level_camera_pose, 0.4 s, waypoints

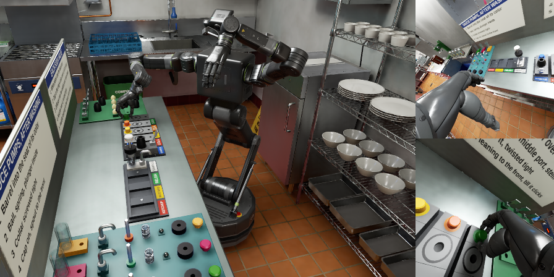R -430 744 1531, 0 100 -2, -99 0 -16, 28, tips 15 26 125, 24 70 126, 6 68 125, -10 43 57, -22 41 52. L 27 430 1226, 0 100 0, 50 0 86, 96, tips 15 12 123, 21 -106 124, 4 -106 125, -13 -107 122, -28 -104 102. Base. Camera 1705, 1 50 87, 100 -2 0
R392686633500600498401500484028t500500500i500500500m500500500r500500500l500500500 L507608557500600500550500586096t500500500i500500500m500500500r500500500l500500500 B500500500

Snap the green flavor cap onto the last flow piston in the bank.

R391681633500600498401499484028i500499499r499499507l500499506
